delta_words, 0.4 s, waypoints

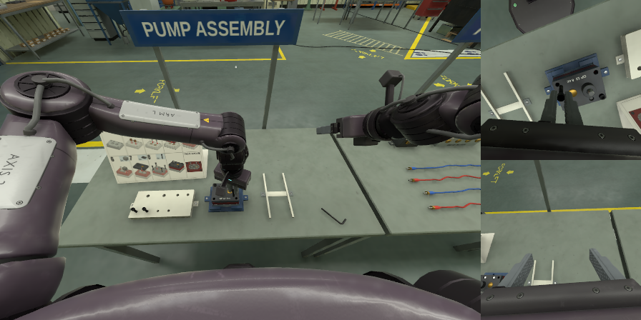R 279 308 357, -8 71 70, 99 0 11, 92. L -27 530 280, -1 100 -1, -92 0 39, 11. Base. Camera 674, 0 78 62, 100 0 0

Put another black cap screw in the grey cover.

R left 2 tipaway 0 L right 8 down 16 away 1 ccw 1 close 11 B500500500
